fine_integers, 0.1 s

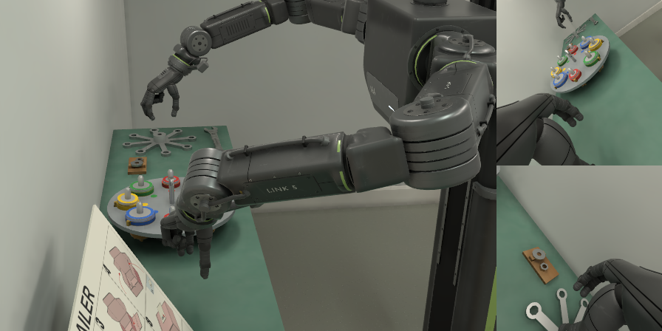R 550 -425 882, 0 1 -100, 97 25 0, 44, tips 13 11 104, 20 67 105, 5 67 105, -8 34 55, -18 32 50. L 507 281 878, 0 0 -100, -34 94 0, 62, tips 13 -2 105, 20 -77 106, 5 -77 105, -9 -34 55, -18 -33 50. Base. Camera 539 1175 1419, -12 -91 -39, -99 13 1
55015,-42527,88214,-19211,-24786,-96,4365,1270,1121,10437,2006,6745,10521,521,6747,10536,-838,3386,5537,-1816,3240,5005,50677,28062,87791,5455,-30924,-71,6233,1296,-182,10467,2012,-7669,10573,517,-7680,10533,-864,-3428,5545,-1771,-3277,4994,0,0,0

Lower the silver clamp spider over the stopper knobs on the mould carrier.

55978,-47272,84848,-20005,-24241,-4,4379,1265,1173,10440,2002,6803,10514,514,6697,10530,-844,3351,5501,-1715,3254,5007,50677,28066,87783,5452,-30919,-59,6254,1303,-198,10467,2015,-7664,10576,518,-7728,10566,-873,-3417,5484,-1818,-3306,4912,-1,0,3
